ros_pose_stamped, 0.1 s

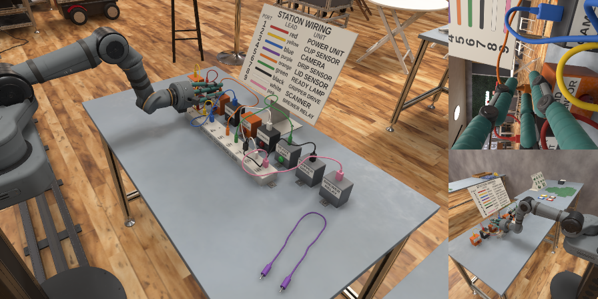R 806 154 107, 99 0 -12, -8 -78 -62, 27. Base. Camera 180 -791 694, 45 65 -62, 82 -57 0
pose: {position: {x: 0.8065, y: 0.1537, z: 0.1068}, orientation: {x: -0.707, y: 0.249, z: -0.625, w: 0.218}}
gripper: {position: 0.0268}
base: {forward: 0.0000, left: 0.0000, turn_left: 0.000}

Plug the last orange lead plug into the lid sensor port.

pose: {position: {x: 0.8037, y: 0.1555, z: 0.1084}, orientation: {x: -0.707, y: 0.248, z: -0.625, w: 0.219}}
gripper: {position: 0.0269}
base: {forward: 0.0000, left: -0.0002, turn_left: 0.000}
